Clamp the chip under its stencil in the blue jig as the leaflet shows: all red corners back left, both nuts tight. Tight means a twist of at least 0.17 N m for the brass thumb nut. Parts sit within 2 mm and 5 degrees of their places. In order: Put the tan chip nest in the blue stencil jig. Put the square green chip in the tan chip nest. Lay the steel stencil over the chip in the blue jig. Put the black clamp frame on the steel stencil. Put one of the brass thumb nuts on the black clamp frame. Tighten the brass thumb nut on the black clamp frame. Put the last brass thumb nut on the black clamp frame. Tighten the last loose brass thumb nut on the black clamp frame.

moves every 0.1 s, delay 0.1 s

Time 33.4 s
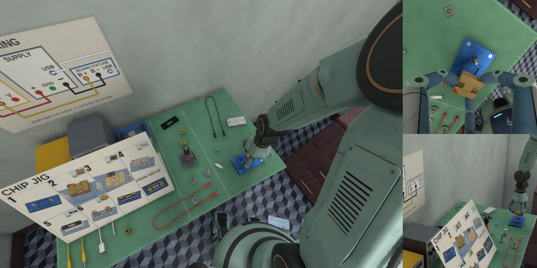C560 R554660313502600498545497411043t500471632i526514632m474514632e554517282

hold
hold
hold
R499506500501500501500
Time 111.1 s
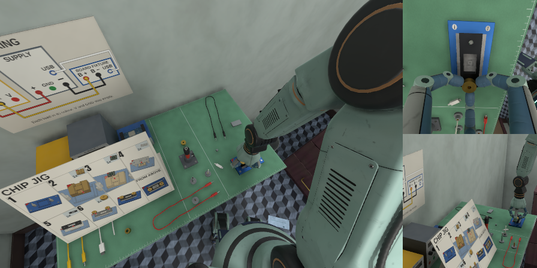C560 R545665309500600500501500400023t500479632i517510632m484510632e550520285

R500500500500506501500t500506497i492495495m508495495
R500500499500526500500t500504497i495497496m506496496
R500500500500547500500t500504498i496498498m505497497
R500500500500556500500
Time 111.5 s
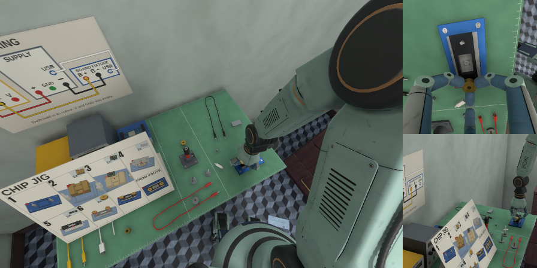C560 R545665309500600500483500401020t500481632i515508631m485509631e550520285

R500500500500558500500
R500500500500559500500
R500500500499558500500t500503499m504497498
R500500500499558500500i497499499
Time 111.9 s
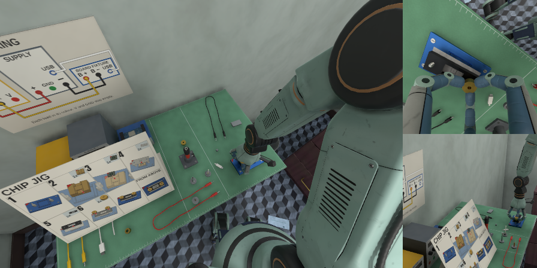C560 R545665309500600500409500459020t500481632i515509631m485509631e550520285

R500500500500559500500t500502499m503497498
R500500500500559500500i498499499
R500500500500558500500m502497499
R500500500500558500500i499499499
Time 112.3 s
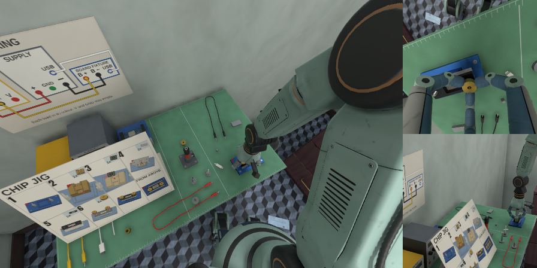C560 R545665310500600500411500546021t500481632i516509632m485509632e550520285

R500500500500558500500m502498499
R501500500500558500500t500501499
R501500500500558500500
R500500500500559500500i498500499
